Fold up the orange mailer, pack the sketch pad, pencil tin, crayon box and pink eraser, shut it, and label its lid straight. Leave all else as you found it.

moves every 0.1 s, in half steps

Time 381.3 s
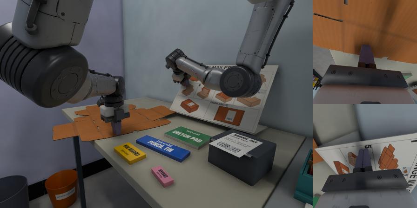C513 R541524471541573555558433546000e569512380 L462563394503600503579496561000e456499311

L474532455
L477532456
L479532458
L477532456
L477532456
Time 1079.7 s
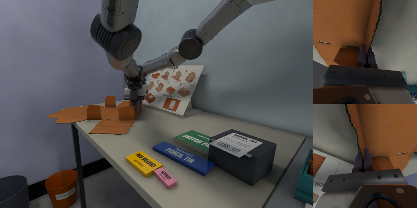C513 R476553477500600501400500504003e538476433 L475553439499600500600501496002e474480362

R518500508 L511502503500500500500
R518500508 L515502502500498498500
R518500508501498496500 L521504503
R520502507501496496500 L528504503499496496500
R522500507501494496500 L530504503499494496500
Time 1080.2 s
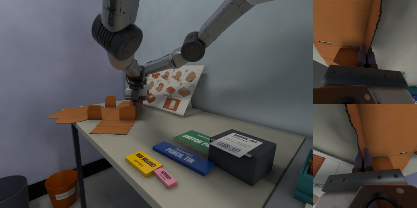C513 R477553477498600501400498503003e541478434 L476554439497600500600503497002e475480362

R523500509501492496500 L534502504499492496500
R525500508500492494500 L536502503500492494500
R525500508502490491500 L538502505500490492500
R525498510502490491500 L541502506500490492500
R525500510502490493500 L541502506500490492500
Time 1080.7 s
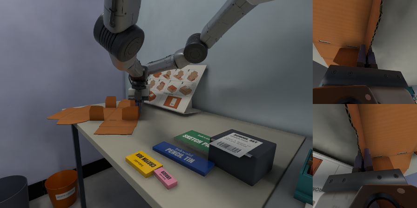C513 R479553478499600501400499498003e545479435 L480554439498600500600502502002e477480362

R523500509500492494500 L536502505500492494500
R516500506501494496500 L525502502499494496500
R514500507501496496500 L521502501499496496500
R514500507501496498500 L519502503500496498500
R516500508501494496500 L524502504499494496500
